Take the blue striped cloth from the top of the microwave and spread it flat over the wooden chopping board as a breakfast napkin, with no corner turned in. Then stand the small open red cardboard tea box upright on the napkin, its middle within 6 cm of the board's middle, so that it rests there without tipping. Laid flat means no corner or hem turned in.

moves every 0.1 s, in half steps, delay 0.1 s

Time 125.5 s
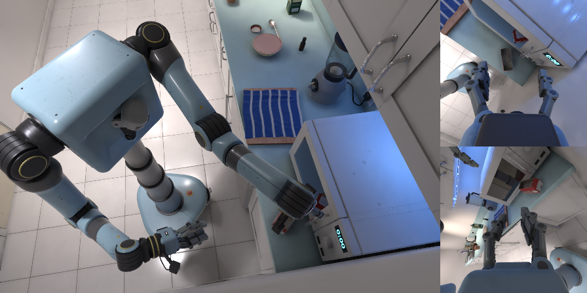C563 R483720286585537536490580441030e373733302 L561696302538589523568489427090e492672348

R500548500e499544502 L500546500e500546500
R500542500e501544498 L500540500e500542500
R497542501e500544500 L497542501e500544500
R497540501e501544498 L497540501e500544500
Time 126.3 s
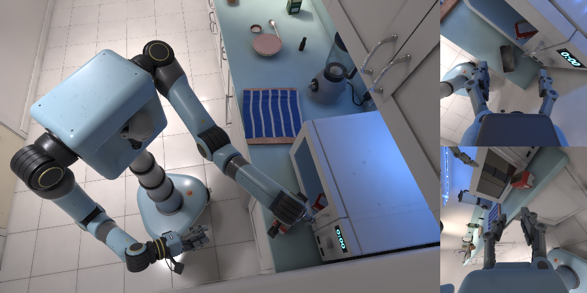C563 R483739286586537536490580441030e373751303 L561715302539589523568489427090e492690348

R499542502e500544500 L499542502e501544498
R499544502e500544500 L499542502e500546500
R500542500e501544498 L499542502e501546498
R500542500e501544498 L500542500e501544498
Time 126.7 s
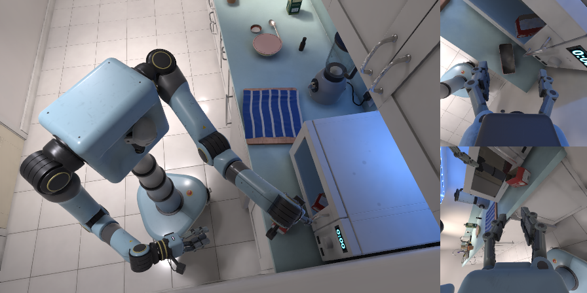C563 R483748286586537536490580441030e373760303 L561724302539589523568489427090e492699348

R498542499e501544498 L500542500e501544498
R497542501e501544498 L500542500e501546498
R499542502e501546498 L499544502e501548498
R500542500e503546499 L500544500e501548498
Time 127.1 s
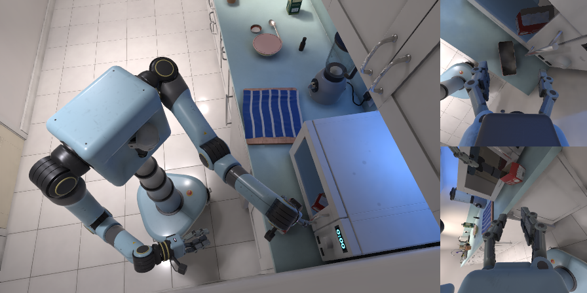C563 R483757286585537536490580441030e373769303 L562733302539589523568489427090e492709347

R500546500e500546500 L500546500e501550498
R500546500e500546500 L498544499e501548498
R499544502e500544500 L497542501e501548498
R499542502e501544498 L499542502e501546498
